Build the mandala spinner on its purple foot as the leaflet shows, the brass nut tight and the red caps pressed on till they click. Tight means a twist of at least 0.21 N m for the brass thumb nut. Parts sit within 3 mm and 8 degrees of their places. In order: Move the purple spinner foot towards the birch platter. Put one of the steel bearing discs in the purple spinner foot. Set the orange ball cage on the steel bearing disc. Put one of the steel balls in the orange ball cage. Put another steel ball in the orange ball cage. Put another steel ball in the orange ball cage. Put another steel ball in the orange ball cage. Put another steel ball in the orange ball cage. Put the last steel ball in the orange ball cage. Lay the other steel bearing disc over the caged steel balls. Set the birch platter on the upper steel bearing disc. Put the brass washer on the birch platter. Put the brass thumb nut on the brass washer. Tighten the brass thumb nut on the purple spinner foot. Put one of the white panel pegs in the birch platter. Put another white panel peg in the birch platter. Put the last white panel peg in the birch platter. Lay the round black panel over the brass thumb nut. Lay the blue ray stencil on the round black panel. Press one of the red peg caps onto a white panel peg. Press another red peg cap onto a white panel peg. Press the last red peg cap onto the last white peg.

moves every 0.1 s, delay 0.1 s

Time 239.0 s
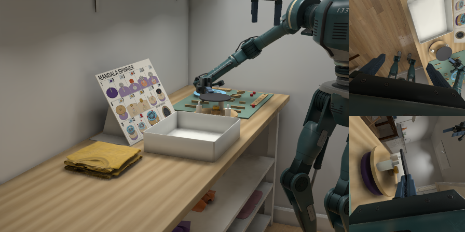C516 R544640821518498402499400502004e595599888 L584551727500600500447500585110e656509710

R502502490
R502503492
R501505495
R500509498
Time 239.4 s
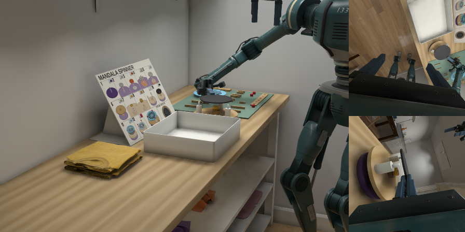C516 R546641817518498402499400502004e595600887 L584551727500600500447500585110e656509710

R500511499
R500512500
R500512501
R500509500
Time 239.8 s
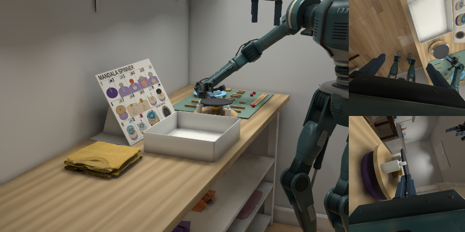C516 R546645816518497402499400503004e595602884 L584551727500600500447500585110e656509710

R499505500501500501500
hold
hold
hold
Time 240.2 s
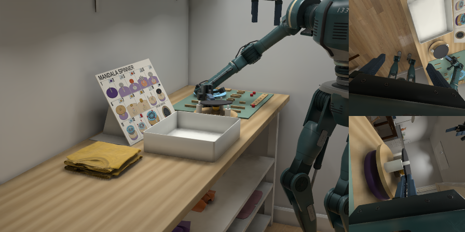C516 R546647816518495402499400504004e594604881 L584551727500600500447500585110e656509710

hold
hold
R500499501
R500496501
R499495500
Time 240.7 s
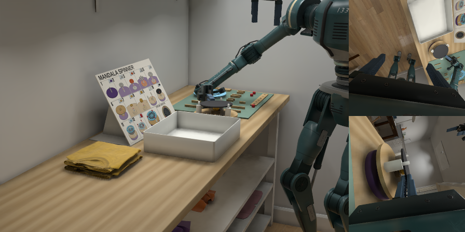C516 R546647816518497402499400503004e594603882 L584551727500600500447500585110e656509710

hold
R500499499
R501499499
R501499500
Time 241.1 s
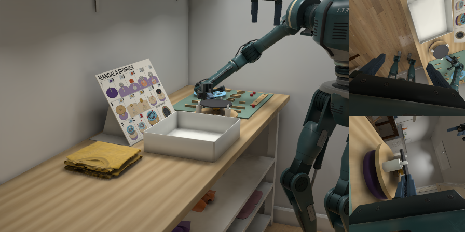C516 R545646816518497402499400503004e594603883 L584551727500600500447500585110e656509710

R501500501
R501500501
R500500501
hold
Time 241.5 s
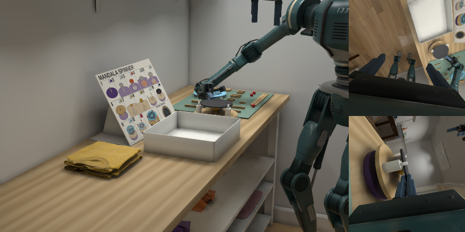C516 R546646816518497402499400503004e595602884 L584551727500600500447500585110e656509710

R499500501
R499500500
R499500499
R499499498
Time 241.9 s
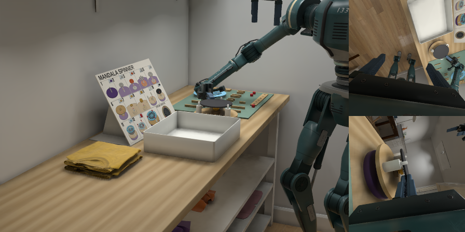C516 R545646816518497402499400503004e595602883 L584551727500600500447500585110e656509710

hold
R501500499
R502500499
R502500500
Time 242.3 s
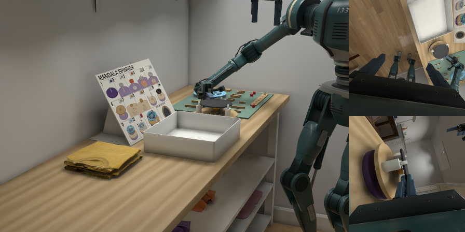C516 R545646816518497402499400503004e594602883 L584551727500600500447500585110e656509710

R502500501
R501500502
R500500502
R499500502
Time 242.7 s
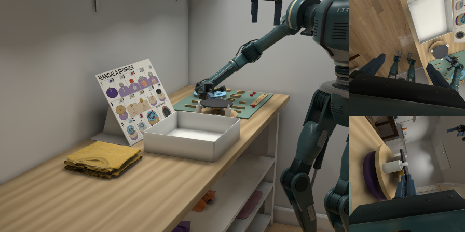C516 R546646816518497402499400503004e595602884 L584551727500600500447500585110e656509710

R498500501
R498500500
R498500498
hold
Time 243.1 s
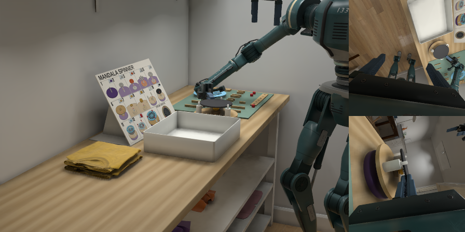C516 R545646817518497402499400503004e595602883 L584551727500600500447500585110e656509710

R500499497
hold
hold
hold
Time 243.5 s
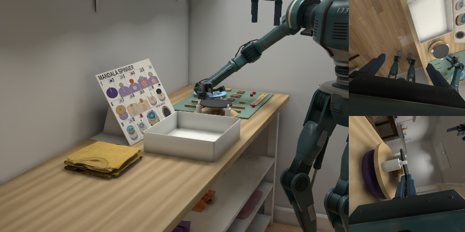C516 R545646815518497402499400503004e594603883 L584551727500600500447500585110e656509710

hold
hold
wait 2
R500503500
R500506500
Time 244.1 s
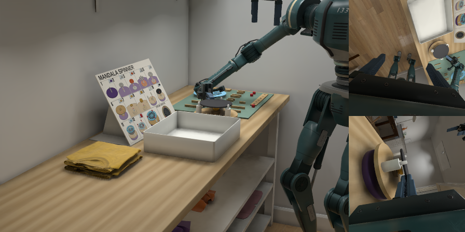C516 R545645816518497402499400503004e594602883 L584551727500600500447500585110e656509710

R500505500
hold
hold
R500501500501500500514
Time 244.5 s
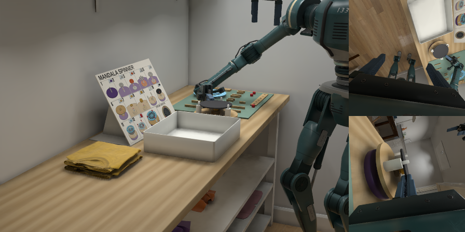C516 R545647816518497402499400503004e594603881 L584551727500600500447500585110e656509710

hold
hold
hold
R500500500
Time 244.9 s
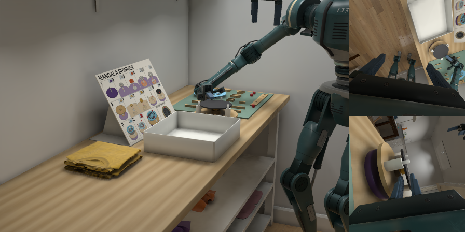C516 R545647816518497402499400502018e594603881 L584551727500600500447500585110e656509710

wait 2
R498500511500500500495
R496497521
R496484520
R498471513
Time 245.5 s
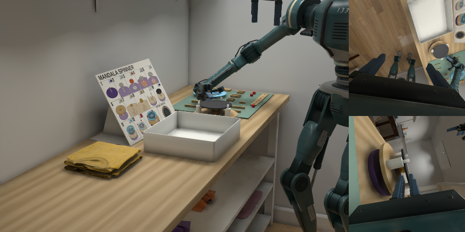C516 R544647820518498402499400502013e594603882 L584551727500600500447500585110e656509710

R500470506
R500477502
R499487500
hold
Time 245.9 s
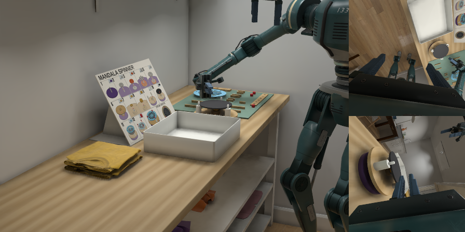C516 R544636823518498402499400502013e595596891 L584551727500600500447500585110e656509710

hold
hold
R501501500500500501500
R501502501501500503500
R501504504504499507500
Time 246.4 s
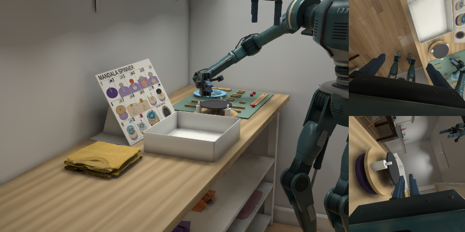C516 R544635823518498402500400502013e595595892 L584551727500600500447500585110e656509710

R502506507507497513500e496488506
R503509510509496518500e497484509
R504512515512494523500e498482512
R504515520514492528500e499479514
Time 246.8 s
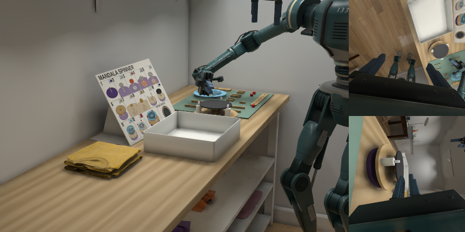C516 R545638827521513403521403492013e594591894 L584551727500600500447500585110e656509710

R504516527515489532500e500474515
R505517534517485534500e501472516
R505517541518481536500e503469517
R505517548518478537500e504467517
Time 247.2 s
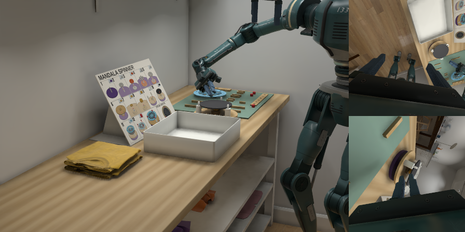C516 R547645839525545414566427481013e595581901 L584551727500600500447500585110e656509710

R505514555519474537500e506464517
R505511560519470536500
R506507563519467533500
R508503565518464530500
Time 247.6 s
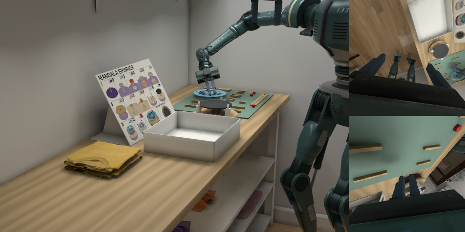C516 R549651863521578441597476502013e597566908 L584551727500600500447500585110e656509710

R508498565518463527500
R509495562517464522500e517467511
R510492558516464518500e518471509
R510490552514466515500e519474508
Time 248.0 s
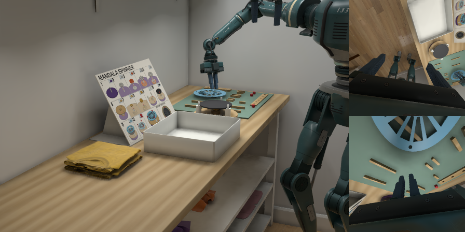C516 R553650890511595471586505551013e604551913 L584551727500600500447500585110e656509710

R512489548513469512500
R511489540512473509500
R510490532510477506500
R508492525508481504500
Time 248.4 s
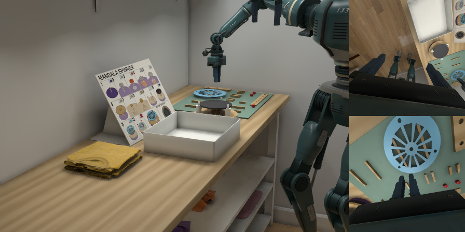C516 R558645909503600492555505584013e611541916 L584551727500600500447500585110e656509710

R506494518506487502500e509492502
R504496511504492501500e507496502
R502498505
hold
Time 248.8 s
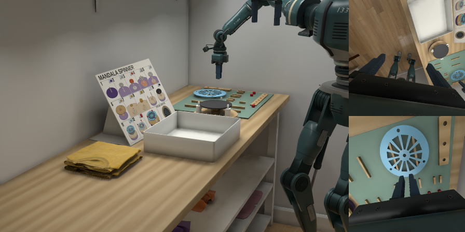C516 R560643916500600500539500592013e615536916 L584551727500600500447500585110e656509710

hold
R500514500
R500529500
R500541499499500500500
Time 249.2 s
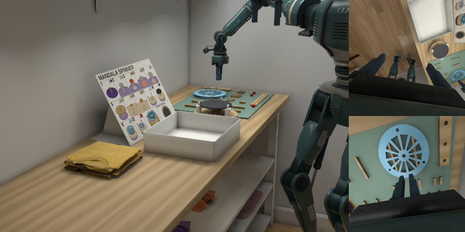C516 R560647916500600500539500592013e614537916 L584551727500600500447500585110e656509710

R500544499
R501536500
R501524500
R500512500
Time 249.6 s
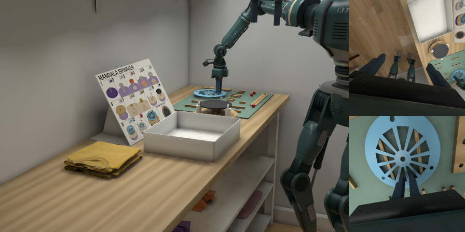C516 R560663916500600499539501592013e607548915 L584551727500600500447500585110e656509710

hold
hold
hold
R500499500500500500487
hold
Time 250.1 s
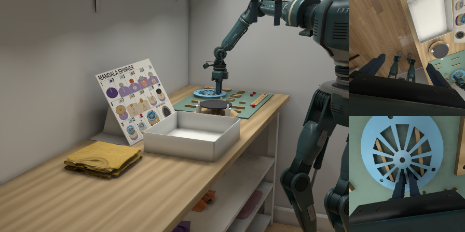C516 R560665916500600499539501592013e606550915 L584551727500600500447500585110e656509710

R500500500
hold
hold
hold
R500489499
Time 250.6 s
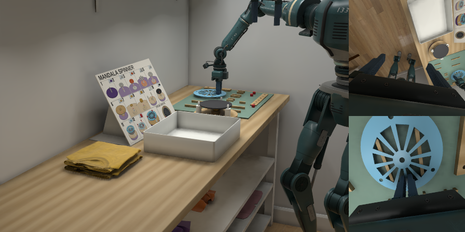C516 R560665916500600499539501592007e606550915 L584551727500600500447500585110e656509710

R500478496500498500500
R498473484500496500500
R498475469500494500500
R498479459500492500500
